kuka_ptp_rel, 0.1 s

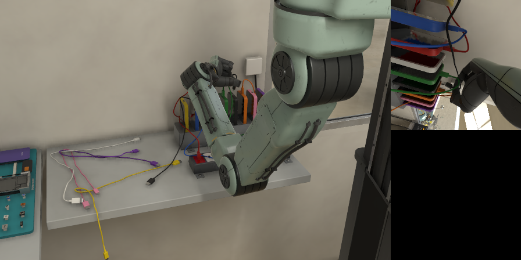R joints 71 29 89 -54 -61 -24, 116 -718 1055, -85 -38 -38, 37 -92 11, 0, tips 23 48 130, 26 62 132, 8 55 75, -14 52 66. Torso joints 645. Camera 285 672 1612, -2 -88 -47, -100 2 -1

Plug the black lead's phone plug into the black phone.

PTP_REL {A1 -0.51, A2 0.26, A3 -0.92, A4 -1.70, A5 -0.32, A6 0.01}
